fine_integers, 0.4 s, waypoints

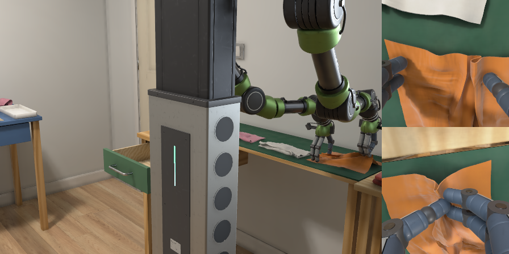R 726 -82 841, -1 0 -100, -100 4 1, 0, tips 0 -3 140, 12 6 143, -12 7 144. L 694 96 797, 0 0 -100, 100 2 0, 91, tips 0 54 145, 12 -52 147, -12 -57 146. Base. Camera -820 -828 1337, 63 74 -24, 76 -64 0
72613,-8183,84136,21741,-22597,-115,0,0,-316,13978,1151,636,14308,-1152,698,14361,69439,9647,79747,21998,22383,46,9128,0,5408,14525,1152,-5178,14660,-1152,-5681,14640,0,0,0

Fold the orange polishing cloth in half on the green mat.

72636,-8190,84124,21886,-22540,26,0,0,1340,12988,1152,-769,13611,-1151,-964,13539,69575,9475,79631,22280,22670,-712,9145,0,5450,14596,1151,-5419,14695,-1152,-5346,14623,2,34,0
